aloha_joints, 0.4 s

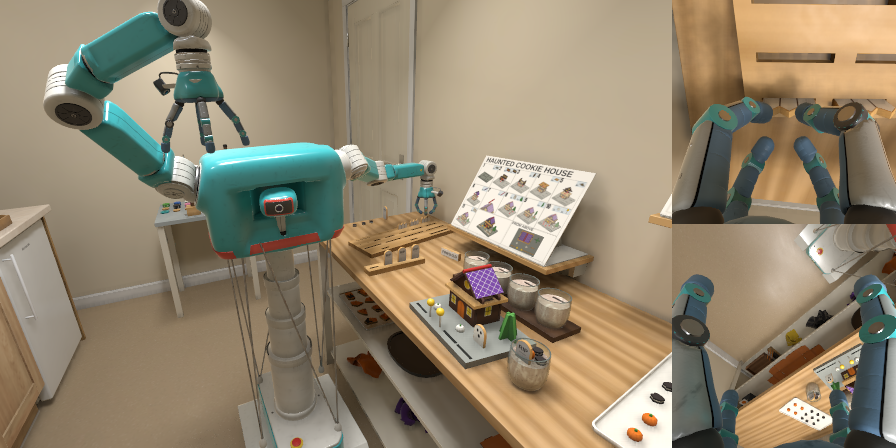R joints 131 62 -81 88 -48 110 151, 371 -195 531, 0 0 -100, 0 100 0, 126, tips 0 -73 123, 72 0 123, 0 72 123, -72 0 123. L joints -54 46 72 53 -115 90 -126, -219 783 68, 1 1 -100, 80 -60 1, 29, tips 0 21 123, 21 0 123, 0 -21 123, -21 0 123. Torso joints 468. Base. Camera 1098 -236 598, -87 36 -33, 40 92 -5
[-0.937, 0.796, 1.261, 0.928, -2.005, 1.566, -2.205, 0.23, 0.000, 0.021, 0.123, 0.021, 0.000, 0.123, 0.000, -0.021, 0.123, -0.021, 0.000, 0.123, 2.281, 1.077, -1.420, 1.535, -0.836, 1.927, 2.636, 1.00, 0.000, -0.073, 0.123, 0.072, 0.000, 0.123, 0.000, 0.072, 0.123, -0.072, 0.000, 0.123, 0.468, 0.000, 0.000, 0.000]

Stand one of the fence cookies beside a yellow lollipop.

[-0.934, 0.788, 1.249, 0.945, -2.012, 1.563, -2.191, 0.24, 0.000, 0.021, 0.123, 0.021, 0.000, 0.123, 0.000, -0.021, 0.123, -0.022, 0.000, 0.123, 2.281, 1.078, -1.420, 1.534, -0.836, 1.927, 2.636, 1.00, 0.000, -0.073, 0.123, 0.072, 0.000, 0.123, 0.000, 0.072, 0.123, -0.072, 0.000, 0.123, 0.468, 0.000, 0.000, -0.001]
